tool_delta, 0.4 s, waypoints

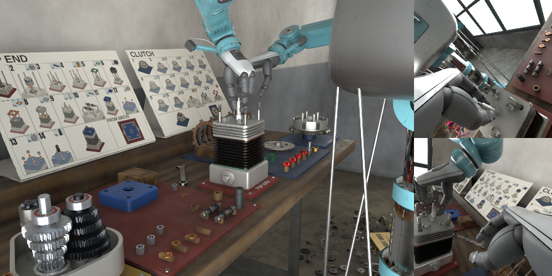R 133 129 1098, -14 86 -49, -98 -19 -5, 21, tips 15 29 125, 21 65 125, 4 65 125. L 77 145 935, 0 100 0, -59 0 81, 3, tips 16 -34 124, 17 -60 126, 6 -45 63. Base. Camera 340, 0 23 97, 100 1 0

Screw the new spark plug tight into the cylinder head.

R500500500500500500499t501501500i500500500m500500500 L501499500500500407505t500504500i499496499m500501508 B500500500
